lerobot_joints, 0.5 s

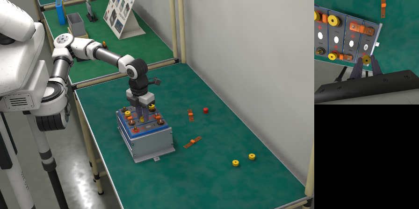R joints -91 105 81 133 73 86 -88, 556 131 187, 0 0 -100, 72 -69 0, 24. Torso joints 646. Base. Camera 643 -1204 1160, -2 82 -57, 100 -4 -8
{"j1.pos": -91.5, "j2.pos": 104.9, "j3.pos": 81.2, "j4.pos": 132.9, "j5.pos": 73.1, "j6.pos": 86.0, "j7.pos": -88.4, "grip.pos": 22, "t1.pos": 646.3, "forward.pos": 0.0, "left.pos": 0.0, "turn_left.pos": 0.0}

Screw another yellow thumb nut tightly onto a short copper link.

{"j1.pos": -104.1, "j2.pos": 104.1, "j3.pos": 81.3, "j4.pos": 137.3, "j5.pos": 73.7, "j6.pos": 85.5, "j7.pos": -92.2, "grip.pos": 0, "t1.pos": 646.3, "forward.pos": 0.0, "left.pos": 0.0, "turn_left.pos": 0.0}
